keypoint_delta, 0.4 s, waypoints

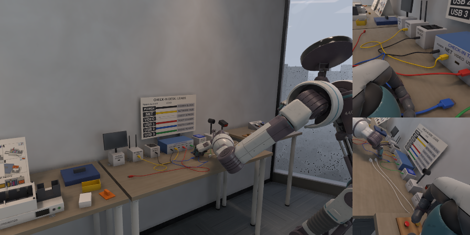R 943 339 1939, -18 98 7, -98 -18 5, 9, tips 24 37 133, 26 80 135, 8 54 93. L 170 620 1677, -24 84 48, 90 1 44, 0, tips 24 -48 134, 28 -64 136, 8 -55 82. Base. Camera 1425, 0 18 98, 100 0 0

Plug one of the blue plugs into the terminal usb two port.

R501500501495499499504500499t500499501i500500500m500500500 L499500500509501503494501496t500511500i498485500m500501509 B500500500
